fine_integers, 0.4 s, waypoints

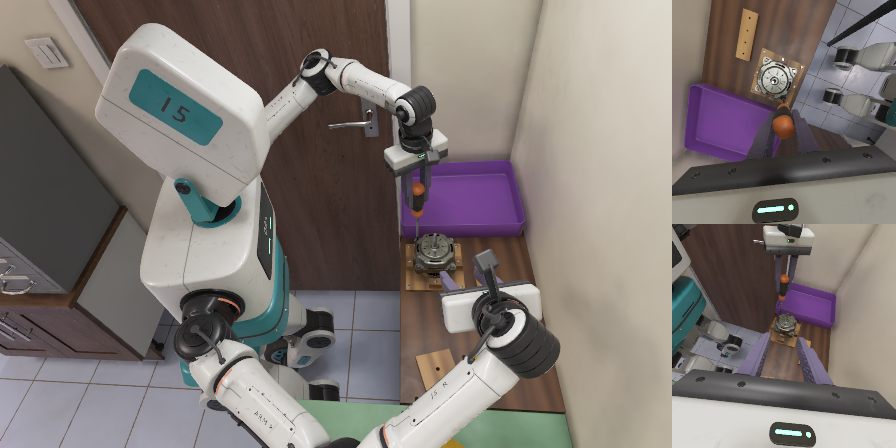R 505 -183 324, -1 77 -64, 100 0 0, 50. L 483 107 230, 0 0 -100, -95 -32 0, 30. Base. Camera 347 -581 970, -6 66 -75, 99 -8 -15
50459,-18322,32374,-16911,-16968,-7960,4978,48265,10682,22977,-25497,18301,11,3040,0,0,0

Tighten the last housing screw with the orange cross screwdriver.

50507,-18335,32317,-16912,-16953,-7941,4978,48469,10677,22673,-14901,27615,13,16,-19,0,0
